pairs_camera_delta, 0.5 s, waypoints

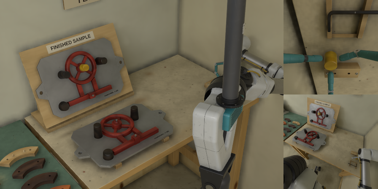R 434 -49 2123, -16 67 72, -98 -2 -20, 46, tips 0 -29 167, 26 15 168, -25 15 167. Base. Camera 1141, -2 -83 -55

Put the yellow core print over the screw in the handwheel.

position x=+0 y=+3 z=+2 grip=-14 thumb thumb_x=+0 thumb_y=+9 thumb_z=+0 index index_x=-8 index_y=-5 index_z=+0 middle middle_x=+8 middle_y=-5 middle_z=+0
